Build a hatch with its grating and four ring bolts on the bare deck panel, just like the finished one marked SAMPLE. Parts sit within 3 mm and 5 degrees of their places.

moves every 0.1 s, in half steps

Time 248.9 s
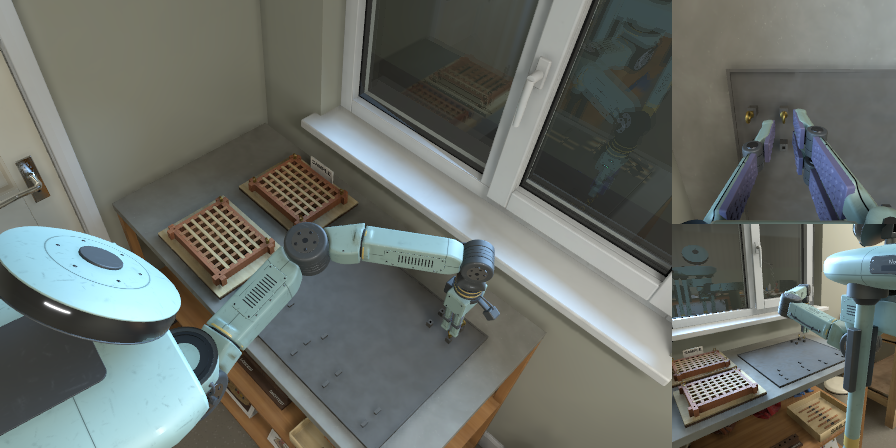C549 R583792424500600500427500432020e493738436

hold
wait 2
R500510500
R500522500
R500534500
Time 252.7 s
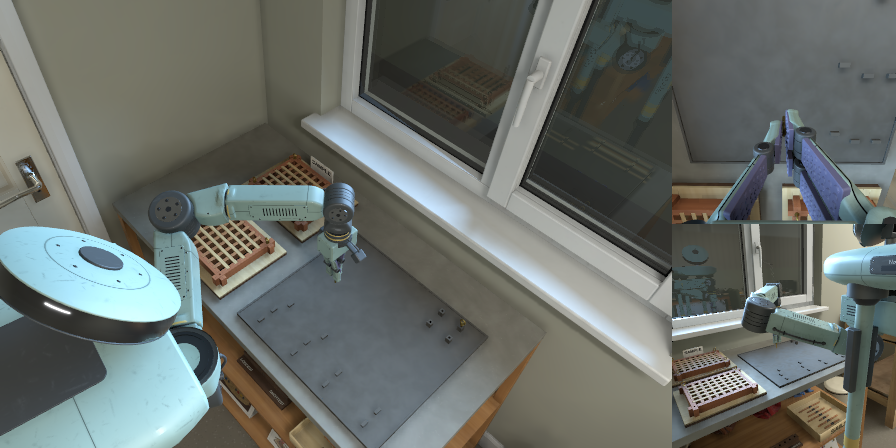C549 R508784457501600500427501432003e418732452

R398502544
R397502545
R398500544
R401500544
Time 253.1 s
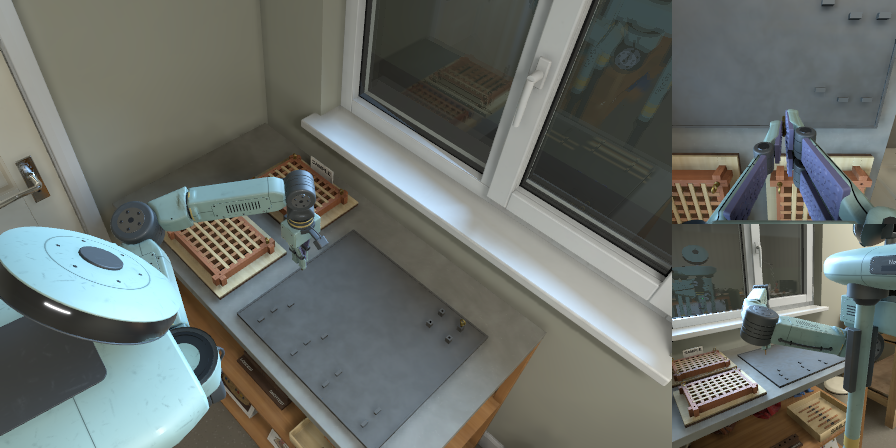C549 R489784466501600500427501432003e399736446

R401500544
R399500545
R398500547
R399500545
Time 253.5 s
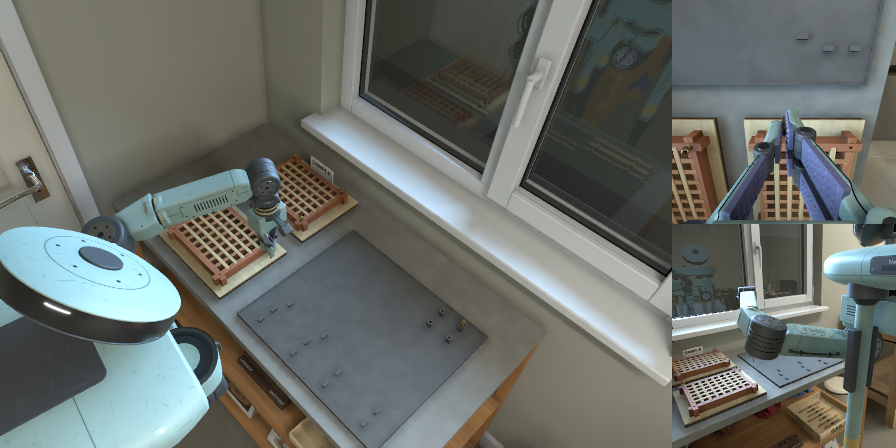C549 R465784476501600500427500432003e384739439

R397500545
R401500544e456488456
R399500545e463472454
R399500545
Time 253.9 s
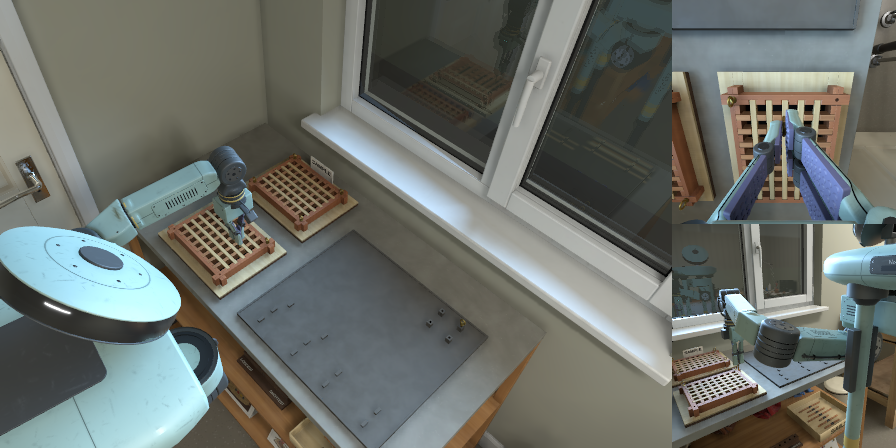C549 R444784486500600500427500432003e375738430

R398500544
R398502544
R397500545
R399502545
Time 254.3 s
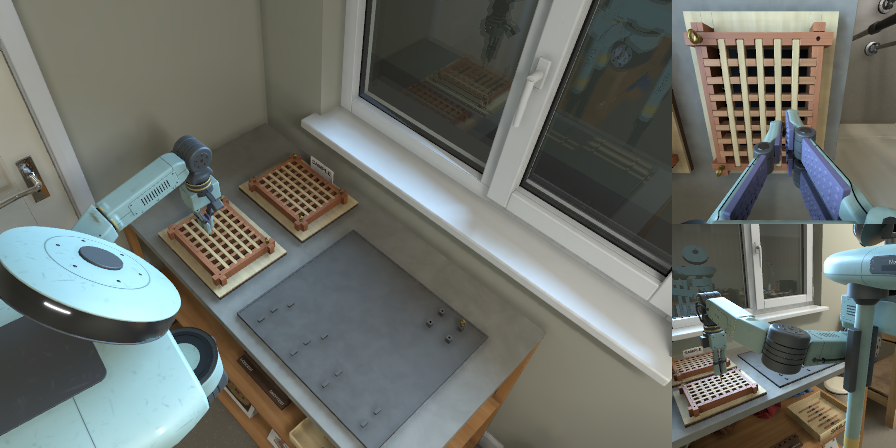C549 R422784495501600500427500432003e369740424

R399504545
R404510544
R413516539
R437524529
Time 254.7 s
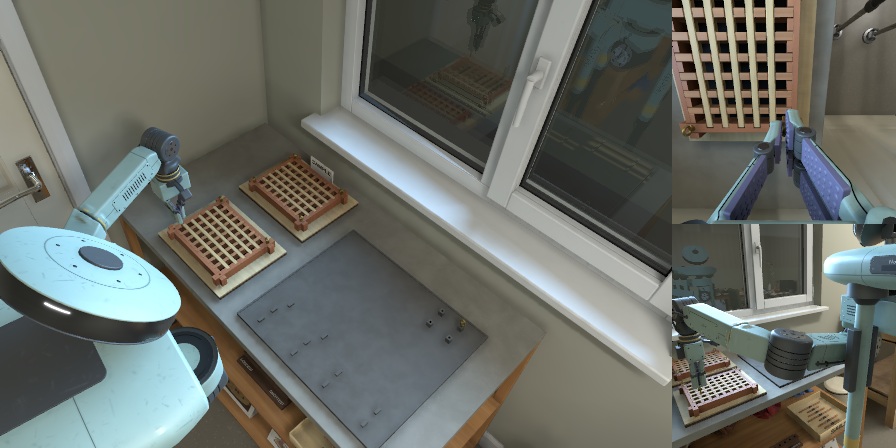C549 R402786504501600499427500432003e368742423

R462526517
R485520508
R496512502
hold
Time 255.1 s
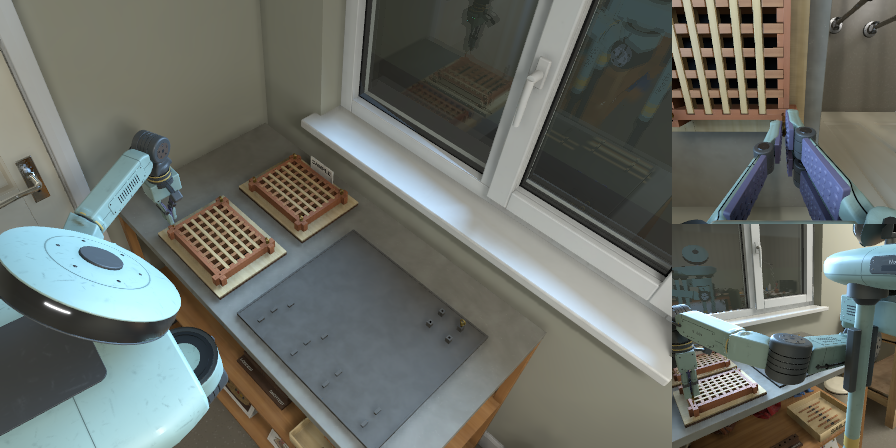C549 R397790507500600500427500432003e367744423

hold
R501500501
hold
hold
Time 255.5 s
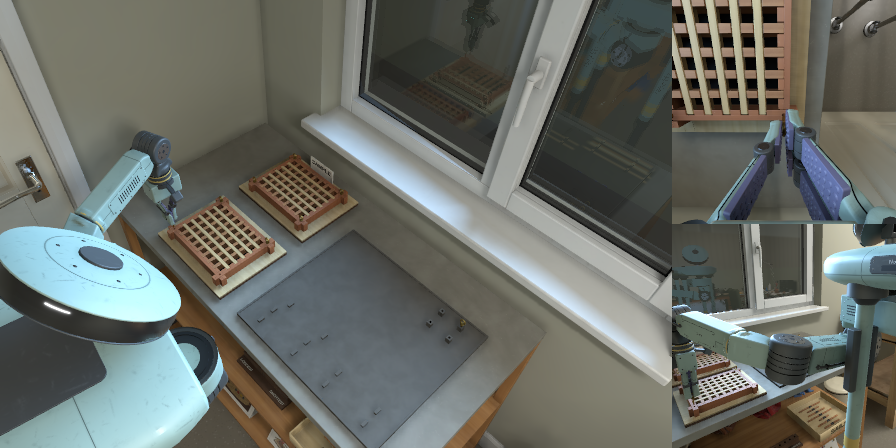C549 R397790507500600500427500432003e367745423

hold
R500502500
R501504499
R501508499
R500508500
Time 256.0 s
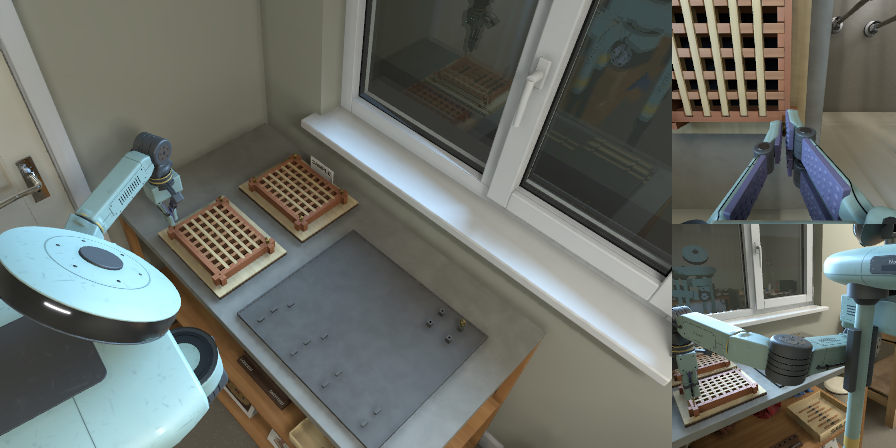C549 R397791507500600500427500432003e367745423

R500508500
R500508500
R500510500
R500510500
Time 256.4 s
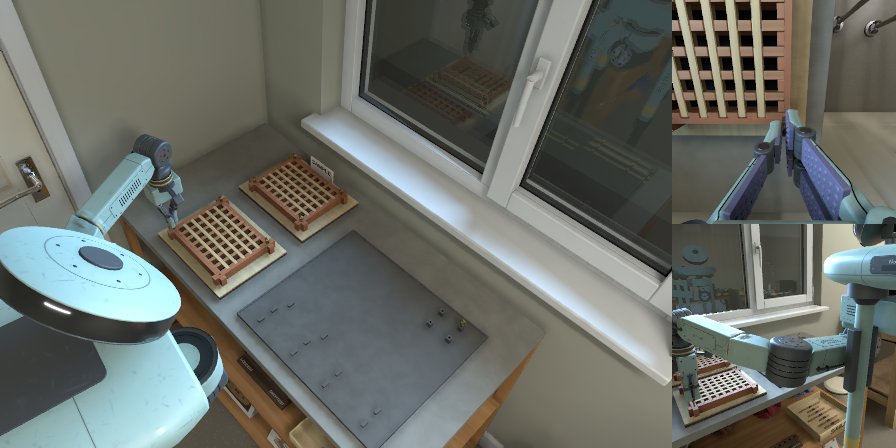C549 R397793507500600500427500432003e367746423

R500510500
R500510500
R500510500
R500508500
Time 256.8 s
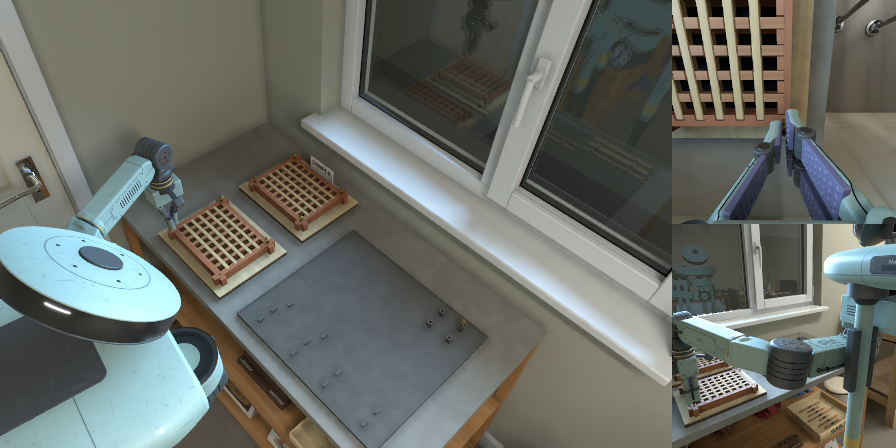C549 R397795507500600500427500432003e366747423

R500508500
R500510500
R500510500
R500510500
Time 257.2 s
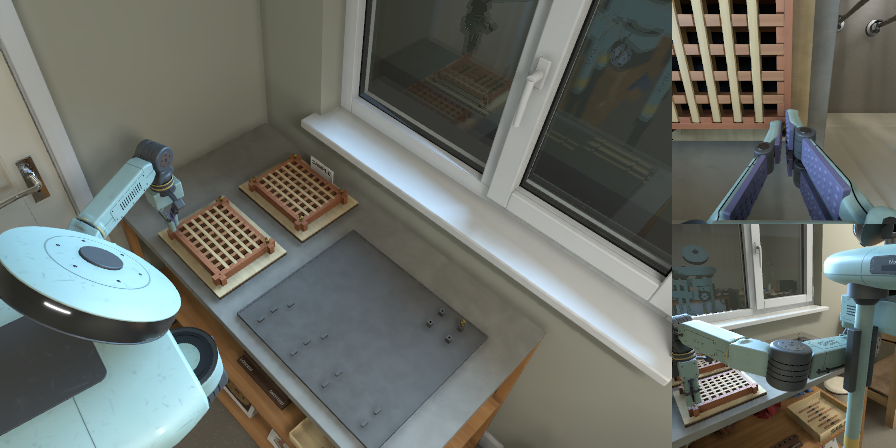C549 R397797507500600500427500432003e366748423

R500508500
R500508500
hold
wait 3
R500502500500500500510
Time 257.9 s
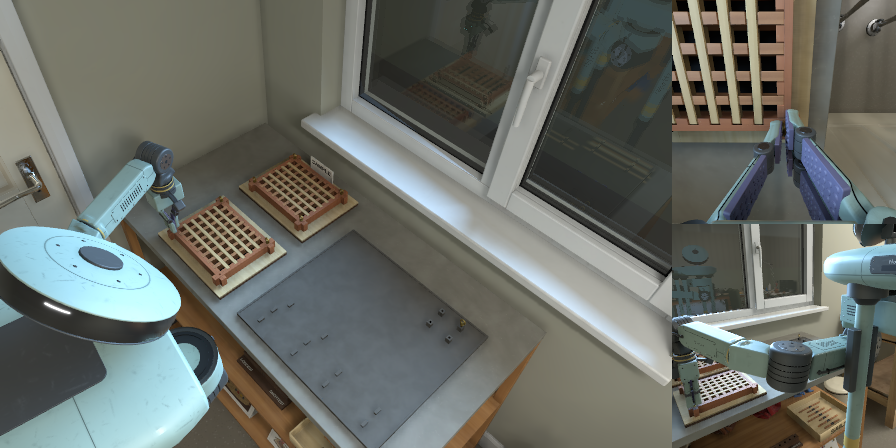C549 R397798507500600500427500432003e366749423

R500502500500500500508
hold
hold
hold
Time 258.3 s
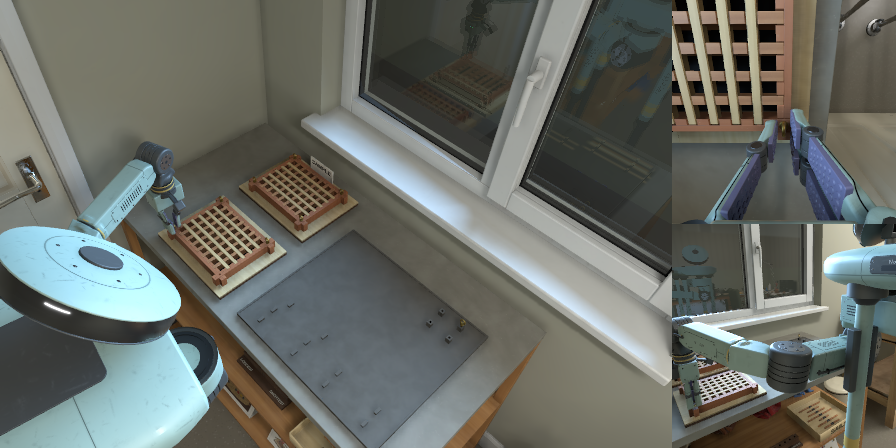C549 R397798507500600500427500432014e366749422

hold
R500490500
R500476500
R517462494
R546456483
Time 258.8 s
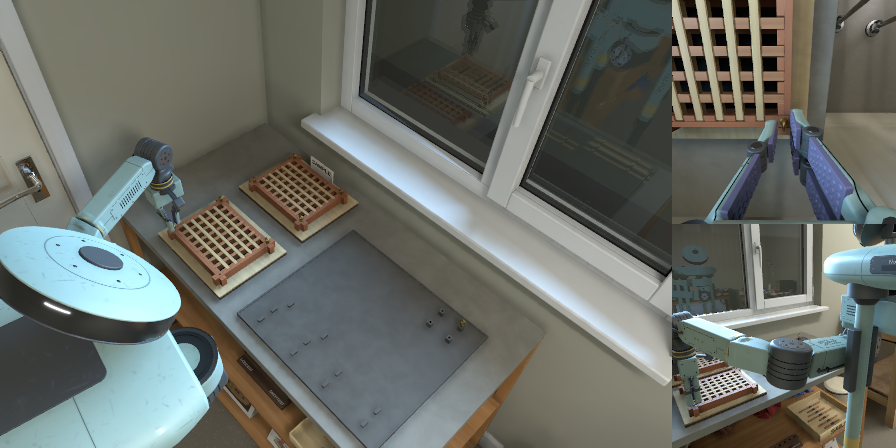C549 R398794506500600500427500432014e366746423

R577462471500500500506
R595478463
R601492460
R604496460
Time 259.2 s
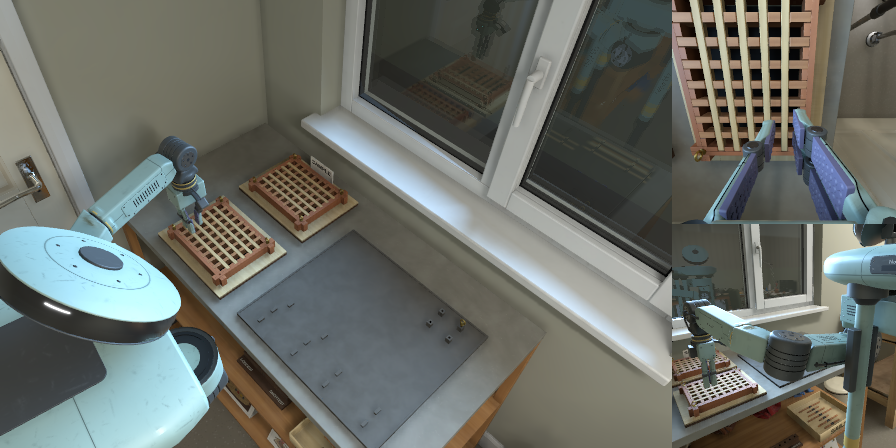C549 R417789499500600501427500432020e368743424

R605498462
R605500462
R605502462
R608500459
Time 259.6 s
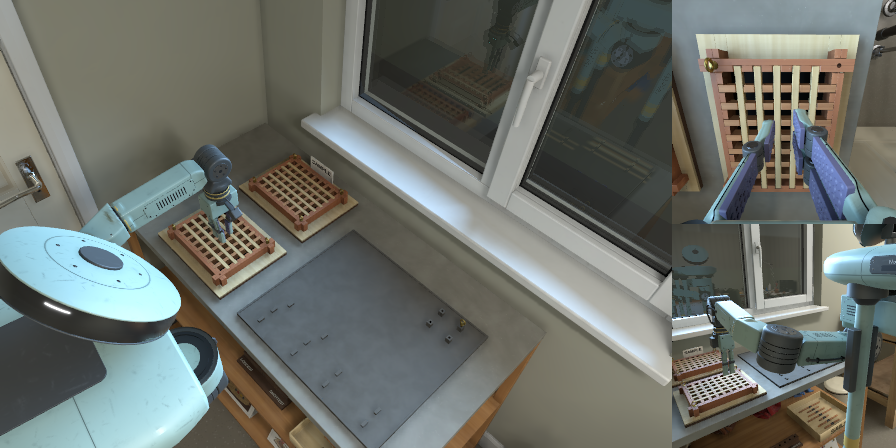C549 R439788491500600500427500432020e374741429

R608500459
R604500460
R605500462
R602500462
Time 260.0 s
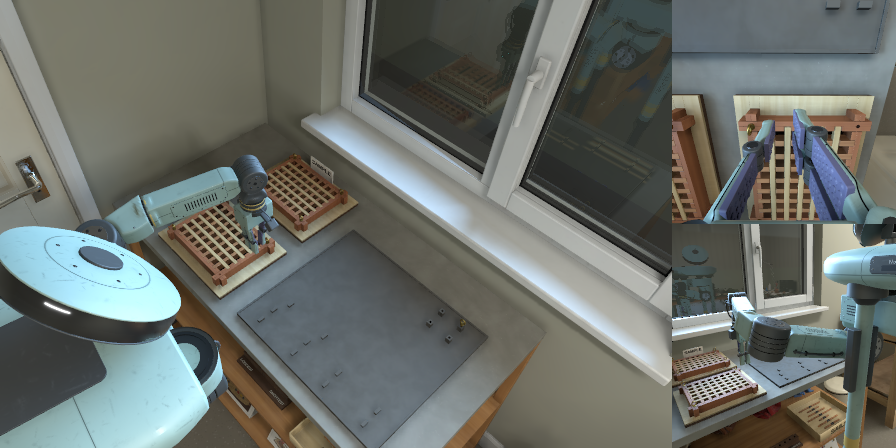C549 R458788483500600500427500432020e383738438

R604500460
R604500460
R605500462
R606500460
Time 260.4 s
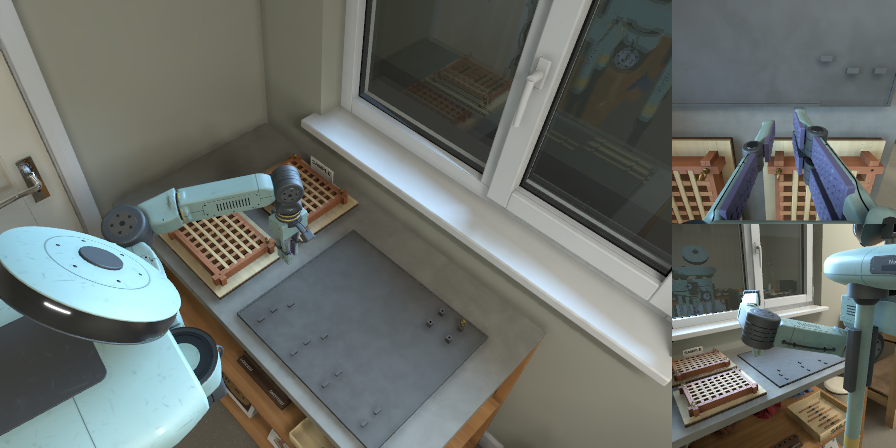C549 R480788475500600500427500432020e398736446

R605500462
R604500460
R604500460
R606500460
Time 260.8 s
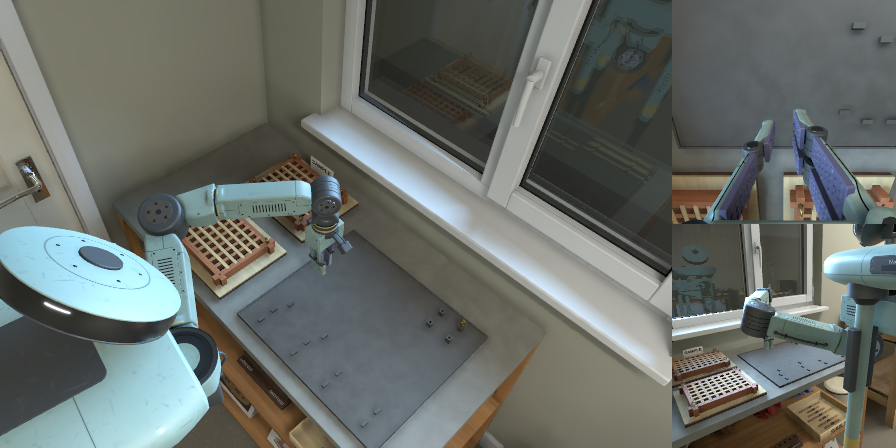C549 R505788465499600500427500432020e416734452

R606500460
R604500460
R604500460
R604498460
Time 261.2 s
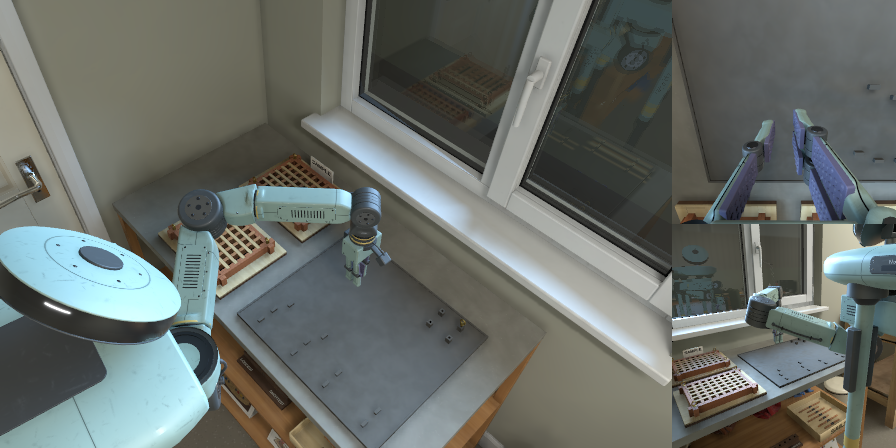C549 R528788457499600500427500432020e438733455

R606500460
R606500460
R604500460
R606500460
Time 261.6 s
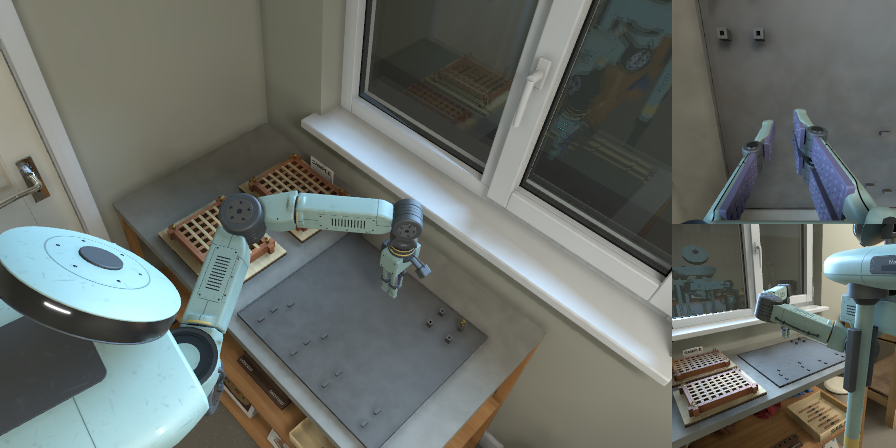C549 R550788448499600500427499432020e460733452

R605500462
R605502462
R604502460
R602504462
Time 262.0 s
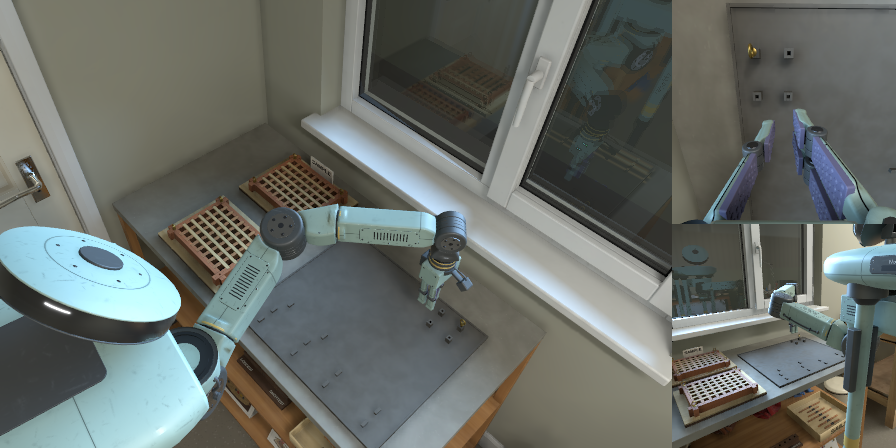C549 R570788441499600500427499432020e483735443

R597506465
R587510469
R560514480
R535514489
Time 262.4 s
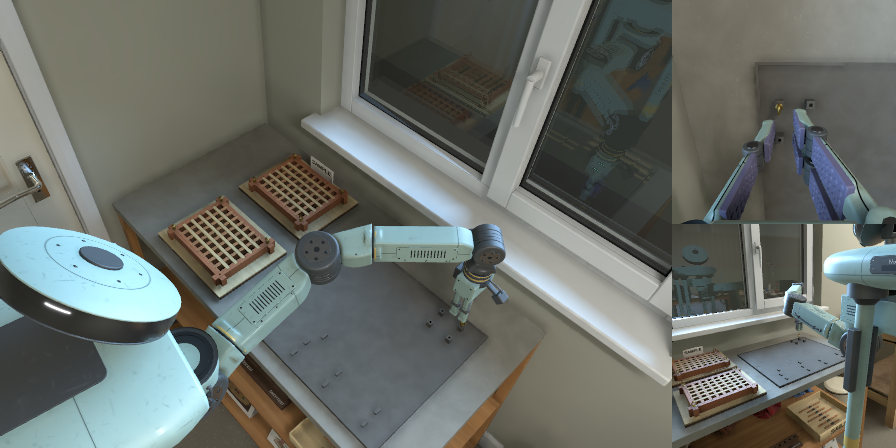C549 R590790433499600500427499432020e501739430

R513512498
hold
hold
hold
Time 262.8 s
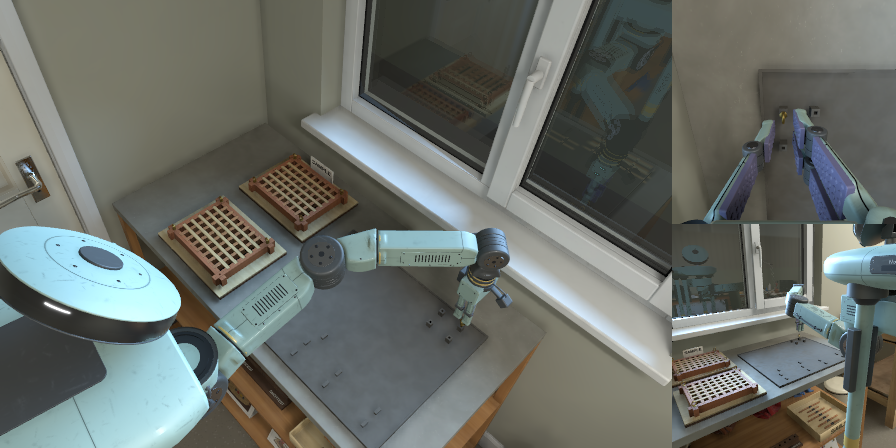C549 R592792432500600500427500432020e502740429

hold
R501510501
R501522501
R500534500
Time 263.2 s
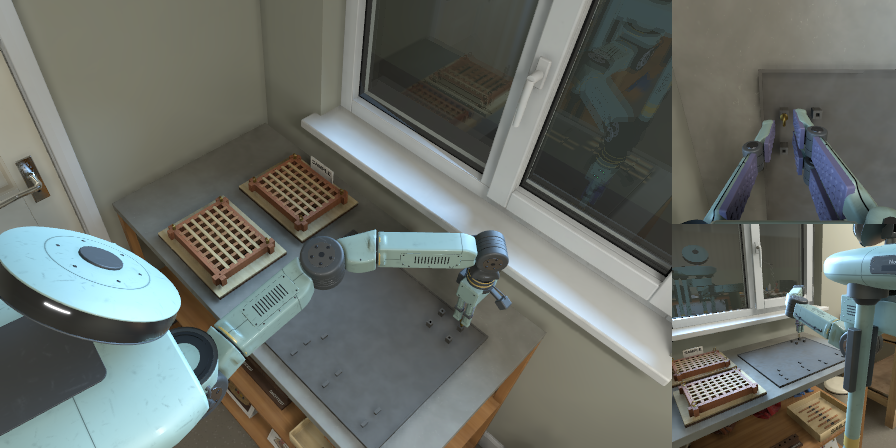C549 R592794432500600500427500432020e502741429

R499538501
R499530501
R500520503
R500508500
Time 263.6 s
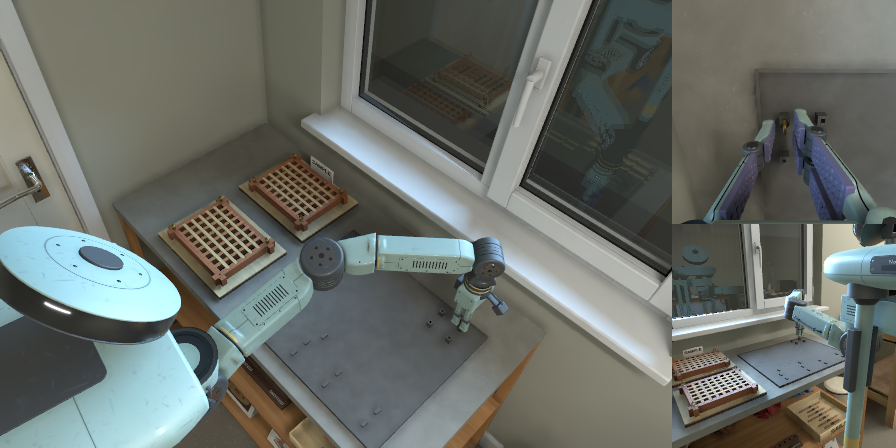C549 R592800433500600500427500432020e501744430

hold
R500500500
R500500500500500500480
hold
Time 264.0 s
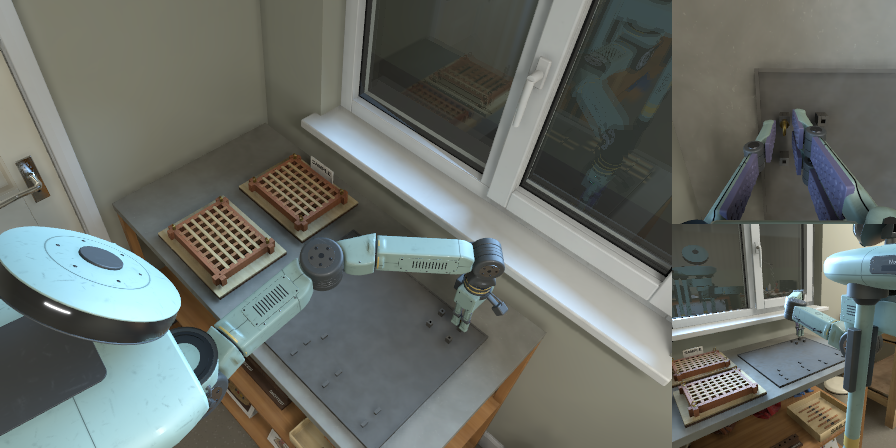C549 R592801433500600500427500432016e501744431

hold
hold
hold
hold
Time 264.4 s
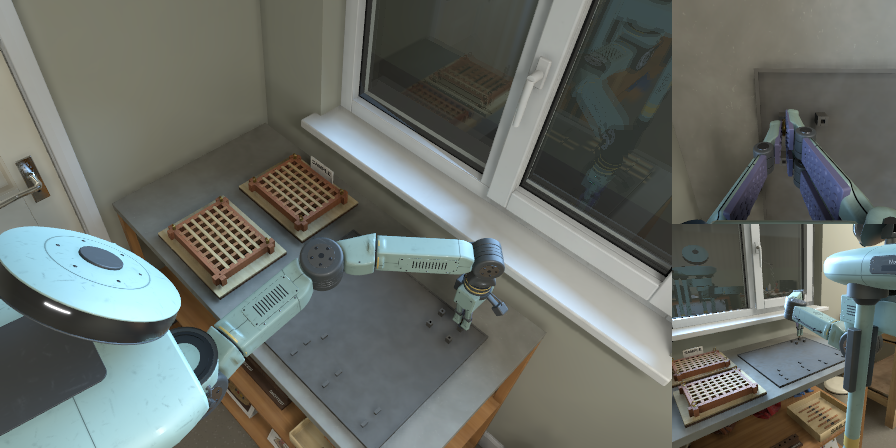C549 R592801433500600500427500432004e501744431

R500498500
R500484500
R499466501
R487440502
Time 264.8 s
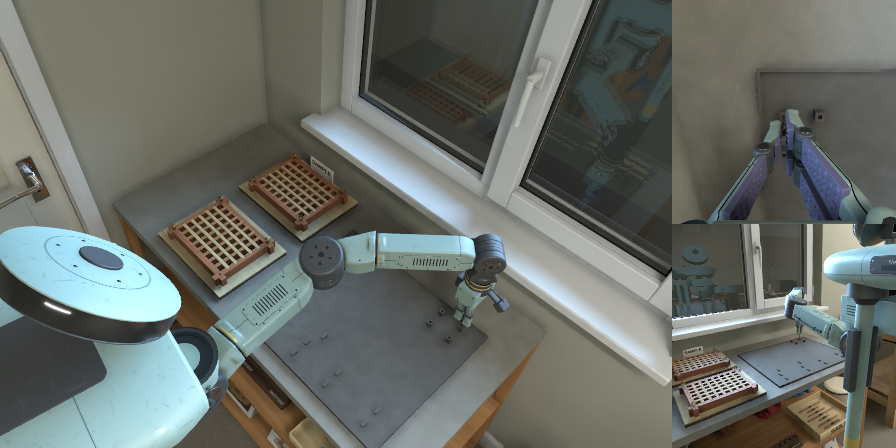C549 R591796433500600500427500432003e501742430

R469428507
R437436515
R409458521
R392480524
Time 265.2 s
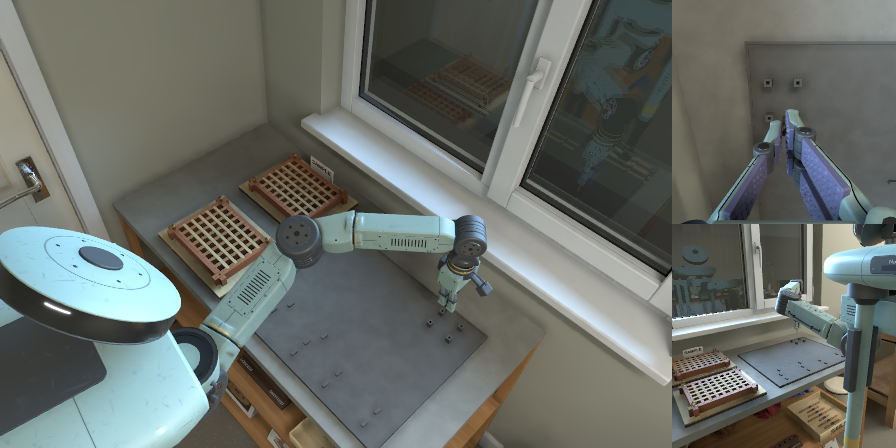C549 R577784436501600501427502432003e489734438

R389492524
R387498523
R389500524
R389502524e393486531
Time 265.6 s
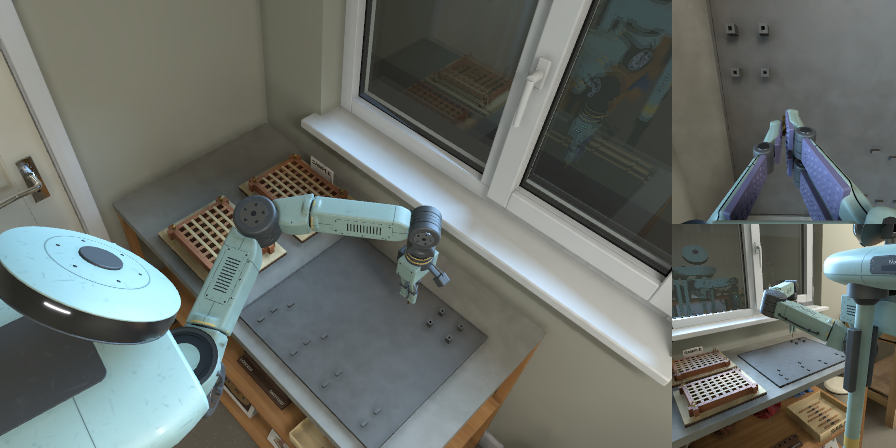C549 R553784441501600501427501432003e466731449

R389502524
R386500524
R388500526
R389500524
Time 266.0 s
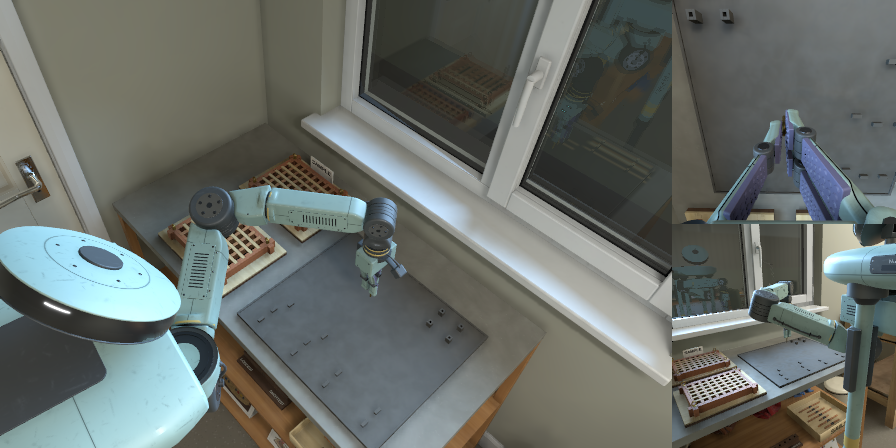C549 R530784446501600501427501432003e442729453

R389502524
R389500524
R389500524
R389502524
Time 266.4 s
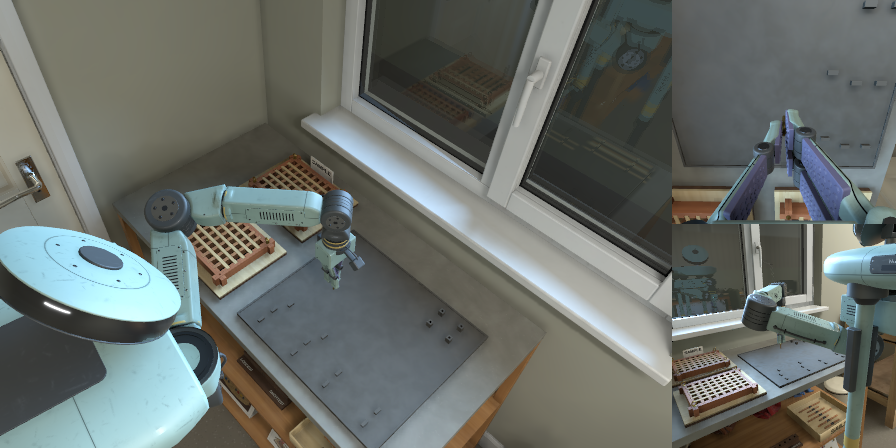C549 R507784451501600501427501432003e419730452

R389502524
R388500526
R389500524
R388502526
